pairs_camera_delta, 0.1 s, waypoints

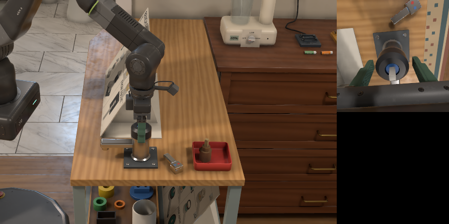R -78 53 1619, -5 84 54, 5 54 -84, 75. Base. Camera 1031, 5 -84 -54

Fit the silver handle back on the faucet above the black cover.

position x=+2 y=-17 z=-11 rotation rx=+0.0 ry=+0.2 rz=+0.1 | base forward=+0 left=+0 turn_left=+0.0
